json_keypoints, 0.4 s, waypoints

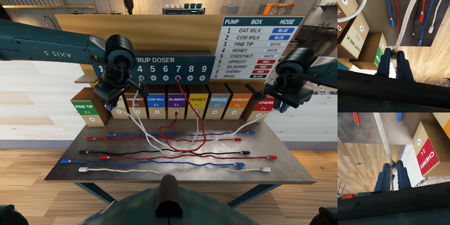R 464 -445 1020, 15 -48 -86, 95 32 -1, 14. L 439 209 1052, 18 47 -87, -94 34 -1, 14. Base. Head 0 41. Camera 113 0 1304, 75 0 -66, 0 -100 0
{"right": {"points": [445.9, -387.0, 1123.7, 448.1, -450.7, 1020.6, 480.5, -439.6, 1020.2]}, "left": {"points": [417.8, 153.4, 1155.7, 422.8, 215.0, 1051.5, 455.0, 203.5, 1051.9]}, "base": [0.0, 0.0, 0.000], "head": [0.001, 0.722]}

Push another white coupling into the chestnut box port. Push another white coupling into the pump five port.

{"right": {"points": [445.4, -327.0, 1188.5, 464.5, -385.8, 1085.2, 482.2, -375.8, 1084.8]}, "left": {"points": [416.7, 153.3, 1190.4, 445.4, 207.6, 1086.8, 461.7, 195.6, 1087.0]}, "base": [0.6, 0.0, 0.000]}
